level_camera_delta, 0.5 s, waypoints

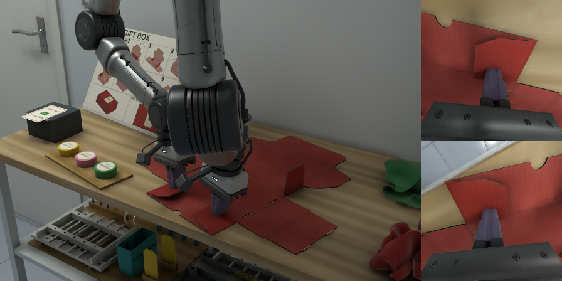R 21 597 951, -9 99 10, -67 -14 73, 0. L -81 596 1063, 9 99 -10, -67 14 73, 0. Base. Camera 1472, 0 42 91, 100 0 0

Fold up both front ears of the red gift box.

R538452460503500503540 L461457543497500497500
